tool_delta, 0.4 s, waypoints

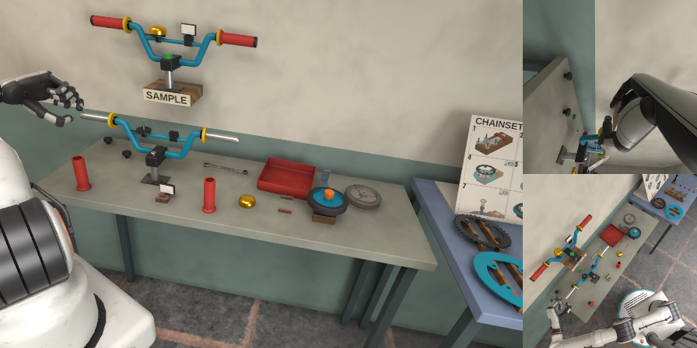R -537 411 945, 89 45 1, 11 -25 96, 19, tips 24 37 154, 24 95 156, 9 62 105, -14 57 94, -30 55 84. Base. Camera 1377, 5 52 85, 99 -10 0

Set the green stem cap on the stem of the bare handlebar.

R522517520515520509499t500501500i500500500m500500500r500499500l501500500 B500500500
